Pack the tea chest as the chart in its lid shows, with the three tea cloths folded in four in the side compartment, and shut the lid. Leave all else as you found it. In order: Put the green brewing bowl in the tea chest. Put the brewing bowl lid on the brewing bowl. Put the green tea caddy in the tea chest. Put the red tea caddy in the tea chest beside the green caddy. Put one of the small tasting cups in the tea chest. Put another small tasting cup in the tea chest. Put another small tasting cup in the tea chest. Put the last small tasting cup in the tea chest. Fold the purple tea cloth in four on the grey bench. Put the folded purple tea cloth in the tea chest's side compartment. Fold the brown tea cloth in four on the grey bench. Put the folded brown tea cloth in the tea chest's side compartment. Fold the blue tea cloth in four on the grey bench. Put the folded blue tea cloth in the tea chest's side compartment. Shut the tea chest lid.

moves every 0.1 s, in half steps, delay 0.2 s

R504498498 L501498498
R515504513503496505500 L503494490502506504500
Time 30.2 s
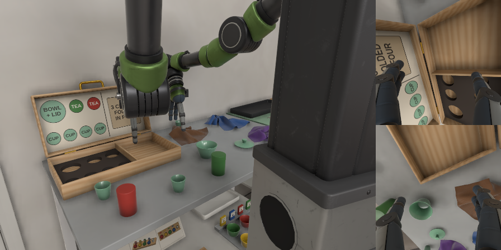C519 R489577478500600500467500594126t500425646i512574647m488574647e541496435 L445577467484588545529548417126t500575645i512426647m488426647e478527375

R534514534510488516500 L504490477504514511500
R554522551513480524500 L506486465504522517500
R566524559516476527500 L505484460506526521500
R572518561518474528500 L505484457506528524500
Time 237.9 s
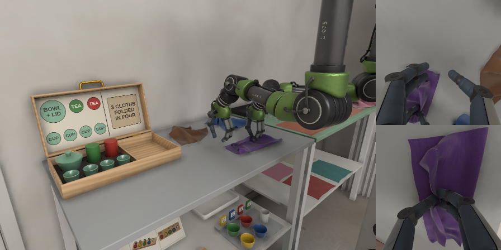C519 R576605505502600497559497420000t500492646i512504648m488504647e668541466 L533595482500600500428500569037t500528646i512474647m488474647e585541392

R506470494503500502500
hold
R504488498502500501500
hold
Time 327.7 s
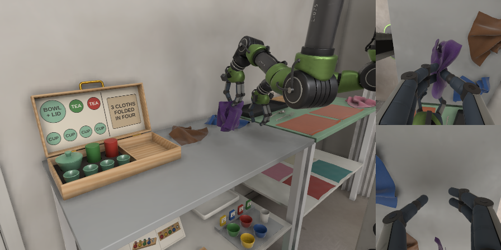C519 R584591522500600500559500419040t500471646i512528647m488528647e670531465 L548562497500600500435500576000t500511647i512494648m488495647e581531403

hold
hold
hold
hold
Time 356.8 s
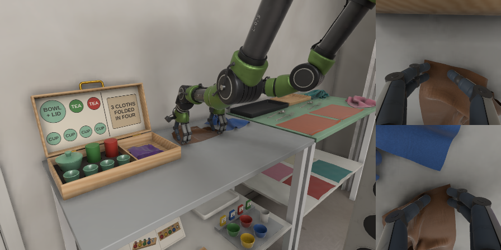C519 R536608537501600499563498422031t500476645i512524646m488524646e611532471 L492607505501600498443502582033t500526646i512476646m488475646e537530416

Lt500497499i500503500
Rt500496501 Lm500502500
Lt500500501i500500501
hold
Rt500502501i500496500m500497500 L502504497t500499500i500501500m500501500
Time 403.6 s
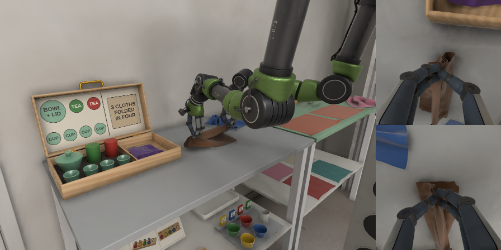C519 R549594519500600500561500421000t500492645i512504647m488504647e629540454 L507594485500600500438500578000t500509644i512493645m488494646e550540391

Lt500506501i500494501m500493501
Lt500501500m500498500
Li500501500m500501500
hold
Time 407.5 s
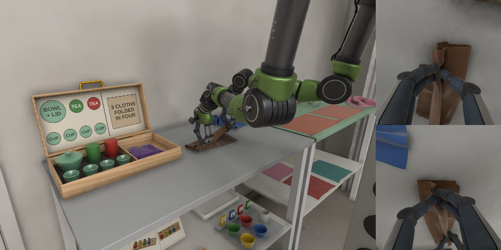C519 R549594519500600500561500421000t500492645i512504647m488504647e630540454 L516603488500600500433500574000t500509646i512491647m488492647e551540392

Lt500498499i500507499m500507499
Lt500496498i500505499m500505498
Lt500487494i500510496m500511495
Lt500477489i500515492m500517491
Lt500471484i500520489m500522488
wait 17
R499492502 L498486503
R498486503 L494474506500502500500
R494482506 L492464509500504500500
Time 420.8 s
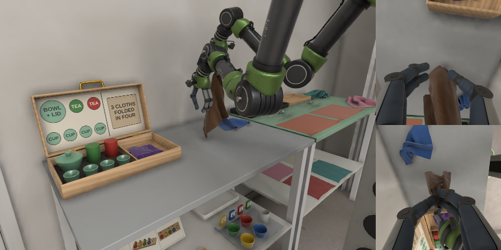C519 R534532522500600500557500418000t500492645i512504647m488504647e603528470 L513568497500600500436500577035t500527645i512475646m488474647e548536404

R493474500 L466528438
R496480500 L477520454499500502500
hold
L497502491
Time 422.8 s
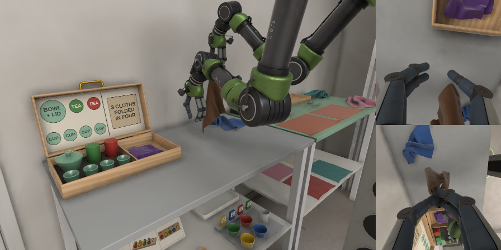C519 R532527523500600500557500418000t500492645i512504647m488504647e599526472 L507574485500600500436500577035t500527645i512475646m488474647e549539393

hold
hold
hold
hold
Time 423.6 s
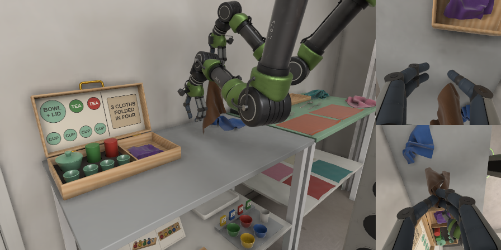C519 R532527523500600500557500418000t500492645i512504647m488504647e599526472 L507574485500600500436500577035t500527645i512475646m488474647e549539393

hold
hold
hold
hold
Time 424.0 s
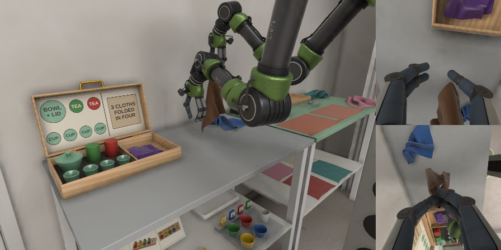C519 R532527523500600500557500418000t500492645i512504647m488504647e599526472 L507574485500600500436500577035t500527645i512475646m488474647e549539393

hold
hold
hold
hold
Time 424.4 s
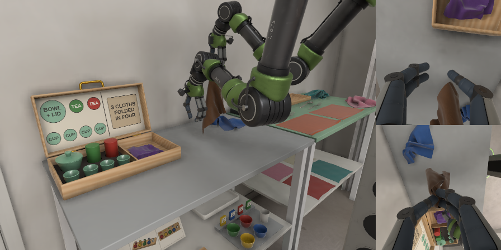C519 R532527523500600500557500418000t500492645i512504647m488504647e599526472 L507574485500600500436500577035t500527645i512475646m488474647e549539393

hold
hold
hold
hold
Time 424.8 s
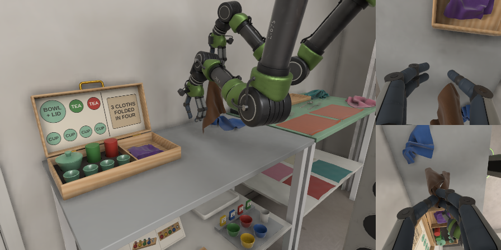C519 R532527523500600500557500418000t500492645i512504647m488504647e599526472 L507574485500600500436500577035t500527645i512475646m488474647e549539393

hold
hold
hold
hold
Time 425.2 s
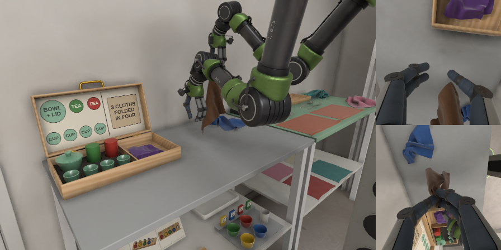C519 R532527523500600500557500418000t500492645i512504647m488504647e599526472 L507574485500600500436500577035t500527645i512475646m488474647e549539393

hold
hold
hold
hold
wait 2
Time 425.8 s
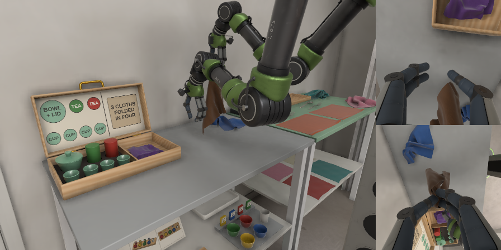C519 R532527523500600500557500418000t500492645i512504647m488504647e599526472 L507574485500600500436500577035t500527645i512475646m488474647e549539393

hold
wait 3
R503500499500506500500 L509496497508494498500t500505500i500495500m500495500
R501500498500510500500 L519494496518486497500
R501498498500512500500 L527492496525480495500
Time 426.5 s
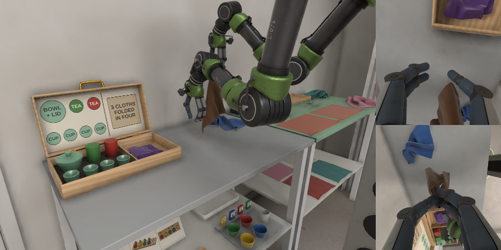C519 R532527523500600500557500418000t500492645i512504647m488504647e599526472 L507574485500600500436500577035t500527645i512475646m488474647e549539393

R502498497502512501500 L529490495529478495500
R502498497502512501500 L529492495529478495500
R503498499500512500500 L529492495529478495500
R503498499500514500500 L529492495529476495500
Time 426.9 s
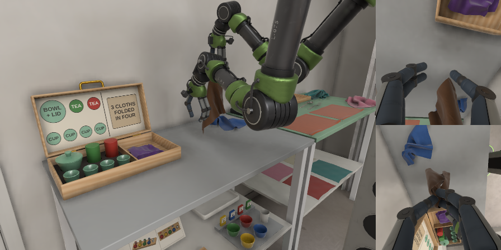C519 R532528523500600500552500415000t500492645i512504647m488504647e599526472 L510573485502599511429493570044t500531645i512470646m488470647e552540388

R503498499500514500500 L529492495529476495500
R501498498500514500500 L529492495529476495500
R501498498500512500500 L532492494529478495500
R501498498500512500500 L532492494529478495500
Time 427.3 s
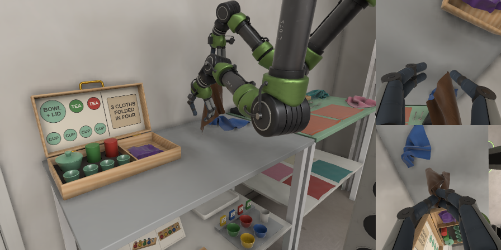C519 R533528523500600500546500411000t500492645i512504647m488504647e598526472 L514572485501596527421484559045t500532645i512470646m488470647e555541379

R501498498500512500500 L531494496529476495500
R501500498500514500500 L531494496529476495500
R503500499500514500500 L531494496529476495500
R503500499500514500500 L531492496529478495500
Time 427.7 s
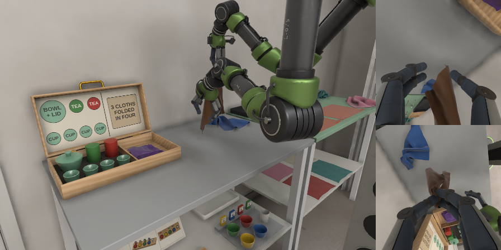C519 R532527523500600500539500408000t500492645i512504647m488504647e597525472 L519570485499590545412478543045t500532645i512470646m488470647e558541369

R503498499500512500500 L531492496529478495500
R501498498501512498500 L530494498529478495500
R501498498500512500500 L529496502529480492500
R501498498500514500500 L528498508531482489500
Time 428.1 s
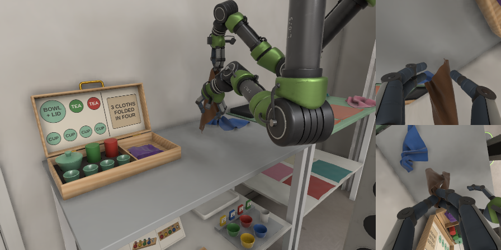C519 R533528523500600500532500405000t500492645i512504647m488504647e597525471 L523570484495583556408475529045t500532645i512470646m488470647e558540364

R503498499500514500500 L526498515530484486500
R503498499500514500500 L525498516531486484500
R503500499500512500500 L524498518531486484500
R501500498502512501500 L524498518531486484500
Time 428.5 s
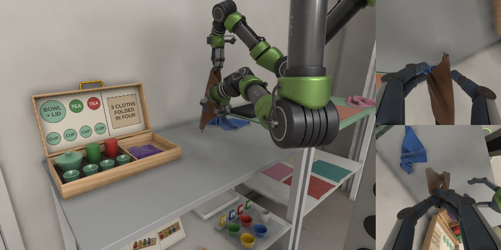C519 R532527523500600500525500403000t500493645i512504647m488504647e596524471 L527569486492572569404476515045t500532645i512470646m488470647e558539359

R502498497502512501500 L526498519531486484500
R502498497500514500500 L525498521531486484500
R503498499500514500500 L525498521531486484500
R503498499500514500500 L525498521531486484500
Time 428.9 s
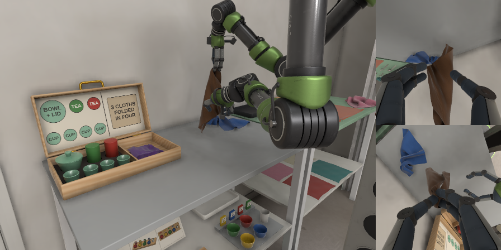C519 R532528523500600500519500402000t500493645i512504647m488504647e596524471 L531568489492560579402483503045t500532645i512470646m488470647e557539358

R503498499500512500500 L525498521531486484500
R501498498500512500500 L525498521531488484500
R501498498500512500500 L524498518530488486500
L519500512524492489500
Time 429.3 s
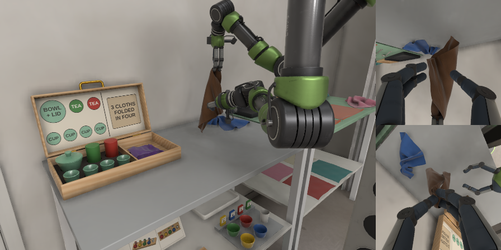C519 R532528523500600500511500401000t500493645i512504647m488504647e595524471 L535568493490546588401492493045t500532645i512470646m488470647e555539359

hold
hold
L503498499
hold
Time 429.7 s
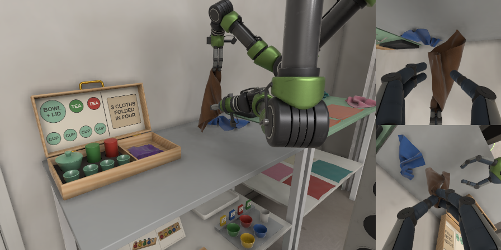C519 R532528523500600500506500400000t500493645i512504647m488504647e594523471 L537568496488534593401500487045t500532645i512470646m488470647e555540360

hold
L500504514
L499510528
L498516539
L499516542
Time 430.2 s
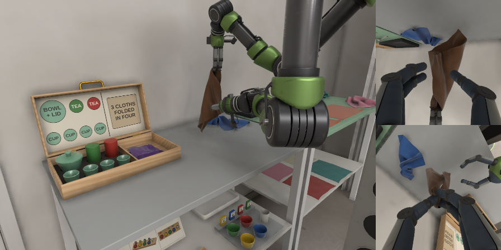C519 R532528523500600500506500400000t500493645i512504647m488504647e594523471 L538568496488534593401500487045t500532645i512470646m488470647e555540361

L499518542
L499518542
L499516542
L498516539
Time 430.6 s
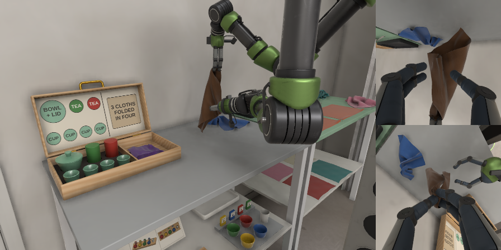C519 R532528523500600500506500400000t500493645i512504647m488504647e594523471 L537571503488534593401500487045t500532645i512470646m488470647e555541367

L498510529
hold
hold
hold
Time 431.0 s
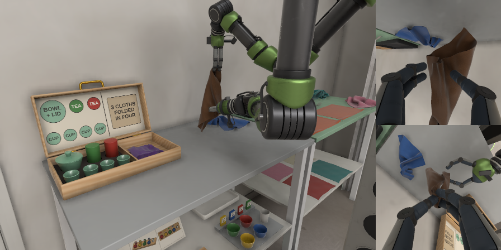C519 R532528523500600500506500400000t500493645i512504647m488504647e594523471 L537573510488534593401500487045t500532645i512470646m488470647e556541375

hold
Lt500496500i500504500m500504500
Lm500505500
Lt500496500i500504500m500505500
Lt500496500i500504500m500505500
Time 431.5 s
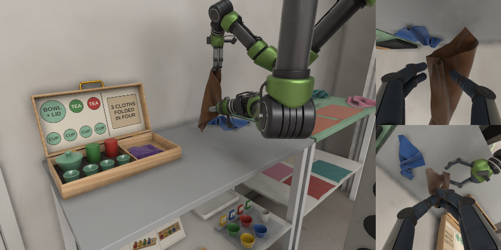C519 R532528523500600500506500400000t500493645i512504647m488504647e594523471 L536574510488534593401500487042t500530645i512471646m488471647e556541375

Lt500496500i500504500m500505500
Lt500496500i500504500m500505500
Lt500496500i500504500m500505500
Lt500496500i500504500m500505500
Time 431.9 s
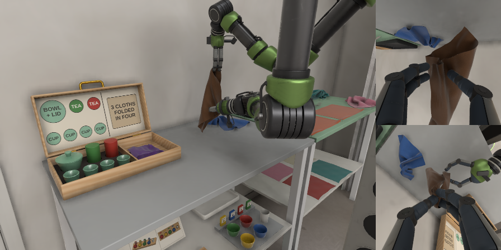C519 R532528523500600500506500400000t500493645i512504647m488504647e594523471 L536574510488534593401500487032t500525645i512476646m488477647e556541375

Lt500496500i500504500m500505500
Lt500496500i500504500m500505500
Lt500496500i500504500m500505500
Lt500496500i500504500m500505500
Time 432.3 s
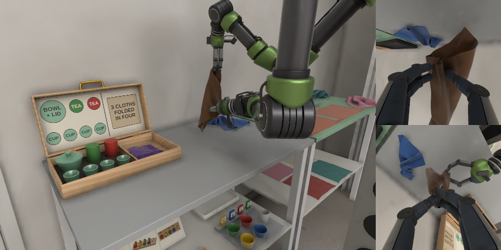C519 R532528523500600500506500400000t500493645i512504647m488504647e594523471 L536574510488534593401500487022t500521645i512480646m488482647e556541375

Lt500496500i500504500m500505500
Lt500496500i500504500m500505500
Lt500496500i500504500m500505500
Lt500496500i500504500m500505500
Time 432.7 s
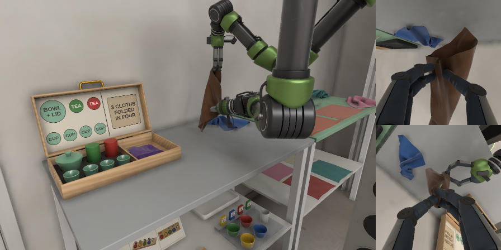C519 R532528523500600500506500400000t500493645i512504647m488504647e594523471 L536574510488534593401500487013t500516645i512484646m488488647e556541375

Lt500496500i500504500m500505500
Lt500496500i500504500m500505500
Lt500496500i500504500m500505500
Lt500496500i500504500m500506499
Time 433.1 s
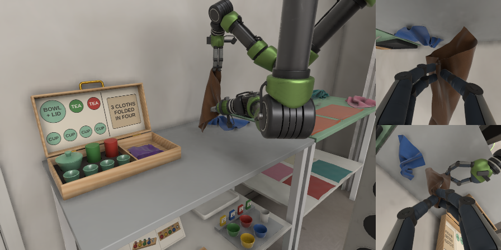C519 R532528523500600500506500400000t500493645i512504647m488504647e594523471 L536574510488534593401500487003t500512645i512489646m488493647e556541375

Lt500495500i500504500
Lt500495500i500505500m500505499
Lt500499499i500505500
Li500506500
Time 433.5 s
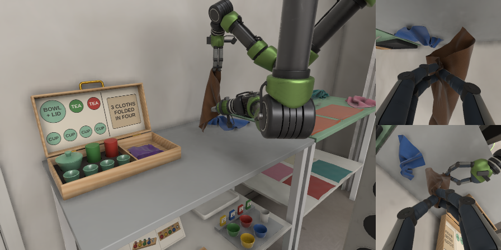C519 R532528523500600500506500400000t500493645i512504647m488504647e594523471 L536574510488534593401500487000t500509646i512492647m488495648e556541375

Lt500499499i500507499
Lt500492497i500505497m500506497
Lt500483493i500510494m500512494
Lt500475487i500516491m500518490
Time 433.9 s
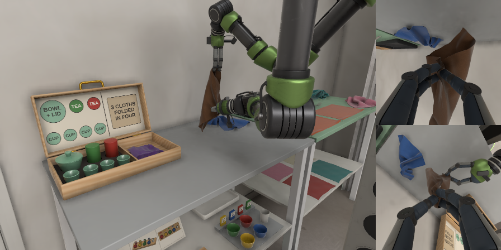C519 R532528523500600500506500400000t500493645i512504647m488504647e594523471 L536574510488534593401500487000t500511646i512496648m488497648e556541375

Lt500474485i500517490m500521488
Lt500475486
Lm500520489
hold
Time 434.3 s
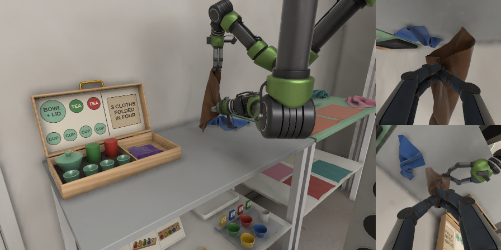C519 R532528523500600500506500400000t500493645i512504647m488504647e594523471 L536574510488534593401500487000t500509646i512497646m488496648e556541375

hold
hold
hold
hold
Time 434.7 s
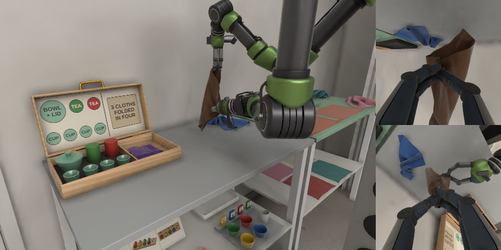C519 R532528523500600500506500400000t500493645i512504647m488504647e594523471 L536574510488534593401500487000t500509646i512497646m488496648e556541375

hold
hold
hold
hold
hold
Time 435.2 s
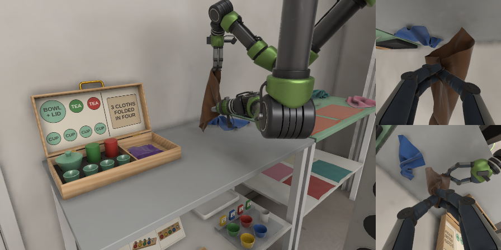C519 R532528523500600500506500400000t500493645i512504647m488504647e594523471 L536574510488534593401500487000t500509646i512497646m488496648e556541375

hold
hold
hold
hold
hold
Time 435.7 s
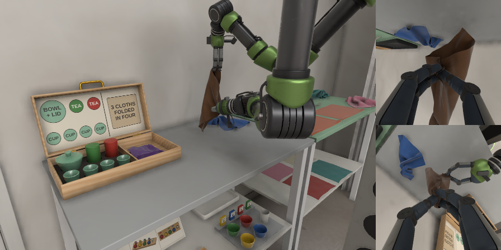C519 R532528523500600500506500400000t500493645i512504647m488504647e594523471 L536574510488534593401500487000t500509646i512497646m488496648e556541375

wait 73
R504502500500496500500 L490498494491506503500
R505504503500492500500 L480496487481512507500
R508506505500490500500 L470494483477516509500
R508506505500488500500 L467494481475518510500
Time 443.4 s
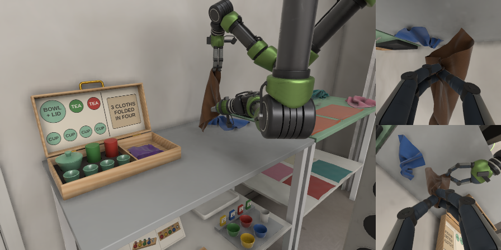C519 R533528523500600500507500400000t500493645i512504647m488504647e594523471 L536574510489536593401499489000t500509646i512497646m488496648e556541375

R508508505500488500500 L467494481475520510500
R507508507500488500500 L466492483474520512500
R507508507500488500500 L466492483475520513500
R507508507502486501500 L466492483475520513500
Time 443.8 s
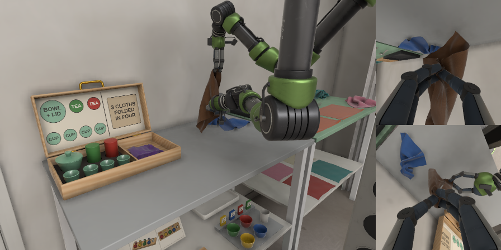C519 R534529524500600500514500401000t500493645i512504647m488504647e596524472 L530573507497550587400492501000t500509646i512497646m488496648e556541372

R508508505501486503500 L466492483474520512500
R508508505499486502500 L466490483474520512500
R508508505500488500500 L466486483474518512500
R507508507500488500500 L465482485475518510500
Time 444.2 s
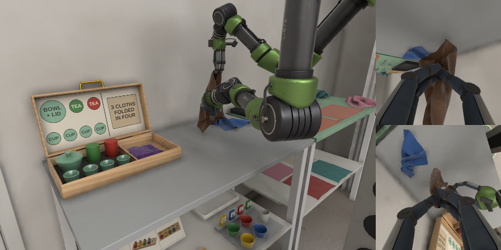C519 R534531525500600500521500402000t500493645i512504647m488504647e598525472 L525573504502560580402488512000t500509646i512497646m488496648e557541372

R507508507500488500500 L466480486475518510500
R508508505500486500500 L465476487474520512500
R508508505500486500500 L465474487474520512500
R508508505500486500500 L464472489474520512500
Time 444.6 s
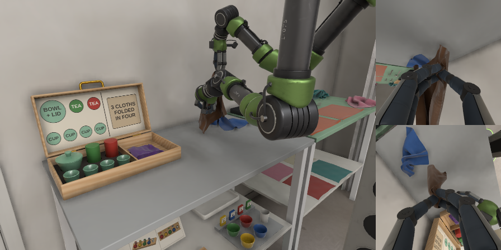C519 R535532527500600500528500404000t500493645i512504647m488504647e599526472 L519570502506571570404485524000t500509646i512497646m488496648e556541375

R507508507502486501500 L463472488474520512500
R507508507502488501500 L463470488474520512500
R508510505500488500500 L464470489472520510500
R508510505500488500500 L466468490472520510500
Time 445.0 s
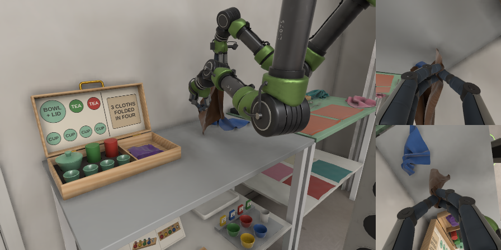C519 R536534528500600500535500406000t500493645i512504647m488504647e601527472 L513567500509581558409483537000t500509646i512497646m488496648e554541381

R508510505500486500500 L468466491472520510500i500515492
R507508507500486500500 L471464493474520512500
R508508505500486500500 L474460495474520512500
R508508505499488502500 L475456498474518512500
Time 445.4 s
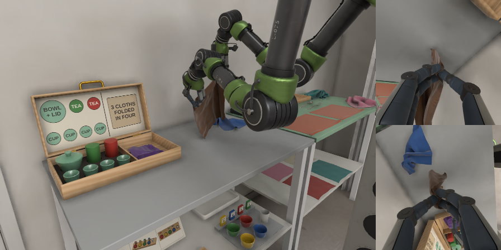C519 R537536529500600500542500409000t500493645i512504647m488504647e603528472 L507561498509590542415485551000t500509646i512497645m488496648e550540390

R507508504499488502500 L478452500474518512500
R506508506502488501500 L480450501472518510500
R506508506500488500500 L482448503472520510500
R507508504500488500500 L482448503473520509500
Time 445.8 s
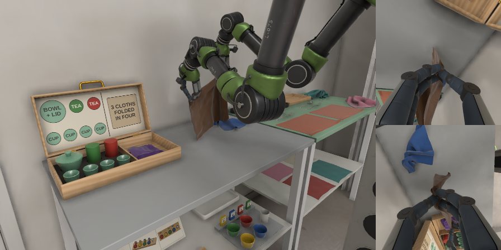C519 R538537530500600500549500413000t500493645i512504647m488504647e605529472 L503554498507596527422488561000t500509646i512497645m488496648e546537399

R508508505500488500500 L482448503475520510500
R507508504500488500500 L482448503475520510500
R507508504500488500500 L482448503474520512500
R507508504500488500500 L485450502475518510500
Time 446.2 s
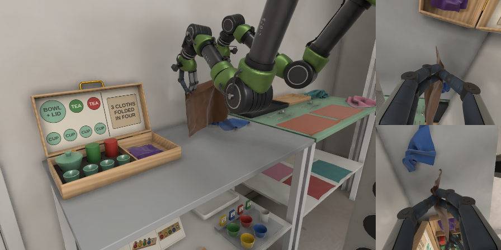C519 R539539531500600500554500416000t500493645i512504647m488504647e606529472 L500547498504599514429493570000t500509646i512497645m488496648e542535407

R505506503502490501500 L487464501481514507500
hold
hold
hold
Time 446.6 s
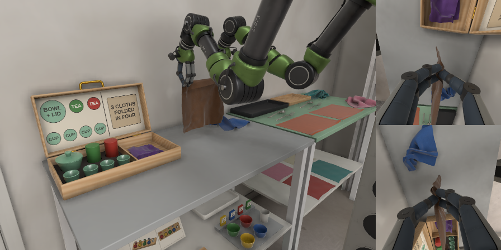C519 R540540532500600500559500419000t500493645i512504647m488505647e608530472 L497540499500600501436500577000t500509646i512497645m488496648e538530417

hold
hold
hold
hold
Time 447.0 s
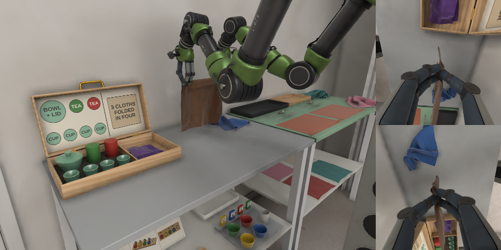C519 R540540532500600500559501420000t500493645i512504647m488505647e608530472 L497540498500600500437500577000t500509646i512497645m488496648e538530417

hold
hold
L502498497
hold
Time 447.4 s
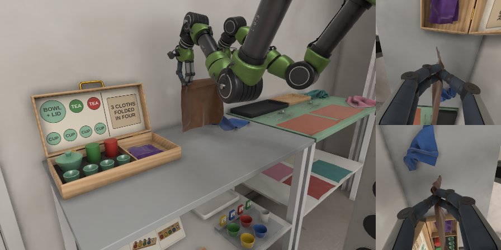C519 R540540532500600500559500420000t500493645i512504647m488505647e608530472 L497540498500600500437500577000t500509646i512497645m488496648e538530417

hold
hold
hold
hold
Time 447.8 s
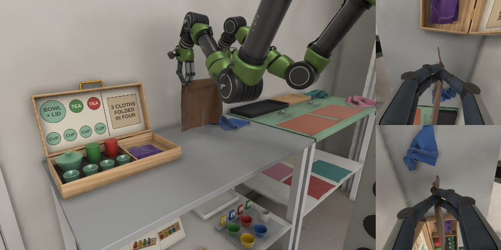C519 R540540532500600500559500420000t500493645i512504647m488505647e608530472 L497540498500600500437500577000t500509646i512497645m488496648e538530417

hold
hold
hold
hold
